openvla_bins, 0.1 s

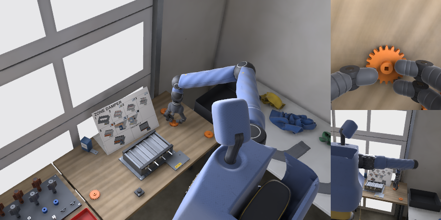R 64 78 2307, -5 70 72, -93 -30 23, 21, tips 0 -22 159, 15 21 161, -15 21 160. Base. Camera 1736, 5 -69 -72

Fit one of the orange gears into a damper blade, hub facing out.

128 128 128 128 128 128 35 128 128 128 128 128 128 128 128 128 128 128 128
